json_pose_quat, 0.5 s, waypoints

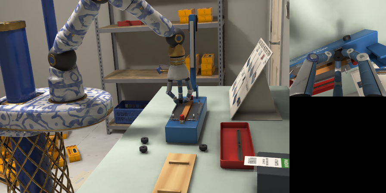R 518 78 959, 3 6 -100, 78 62 6, 20, tips 0 -17 146, 17 9 147, -15 9 146. Base. Camera 764 -1236 1367, -28 92 -28, 96 27 -7
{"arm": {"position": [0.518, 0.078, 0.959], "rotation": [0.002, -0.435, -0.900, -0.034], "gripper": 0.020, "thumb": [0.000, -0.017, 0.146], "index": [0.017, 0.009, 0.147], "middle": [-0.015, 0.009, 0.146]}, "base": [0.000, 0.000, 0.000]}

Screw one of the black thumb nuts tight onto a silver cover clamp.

{"arm": {"position": [0.518, 0.079, 0.959], "rotation": [0.022, -0.864, -0.503, -0.025], "gripper": 0.005, "thumb": [0.000, -0.005, 0.141], "index": [0.000, 0.001, 0.137], "middle": [-0.001, -0.001, 0.137]}}
